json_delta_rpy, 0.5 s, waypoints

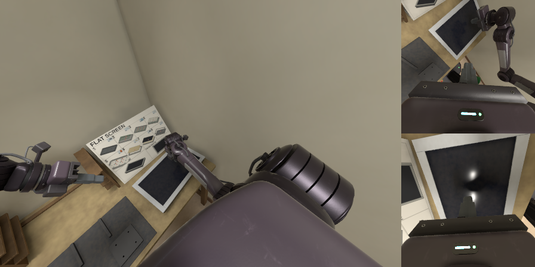R 535 -243 74, 11 -2 -99, -97 -22 -11, 0. L 478 64 357, -13 -59 -80, -43 -69 58, 0. Base. Head -43 47. Camera 115 -52 781, 50 -46 -73, -68 -73 0

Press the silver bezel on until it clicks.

{"right": {"position": {"x": 76.2, "y": -22.1, "z": 3.4}, "rotation": {"roll": -0.1, "pitch": -5.0, "yaw": -0.8}}, "left": {"position": {"x": -51.4, "y": -88.7, "z": -158.2}, "rotation": {"roll": 10.8, "pitch": -12.4, "yaw": 5.3}}, "base": {"forward": 0.1, "left": 0.2, "turn_left": 0.0}, "head": {"pan": 0.1, "tilt": 0.0}}
